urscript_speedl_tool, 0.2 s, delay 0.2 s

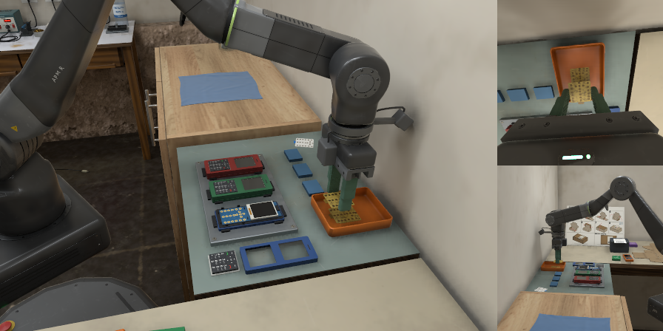R 158 418 535, -1 100 0, 21 0 -98, 41. Camera 469, -1 55 83, 100 1 0

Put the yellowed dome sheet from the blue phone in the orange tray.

speedl(in_tool([0.002, 0.000, -0.003, 0.00, 0.00, 0.00]), a=5)
rq_move(166)
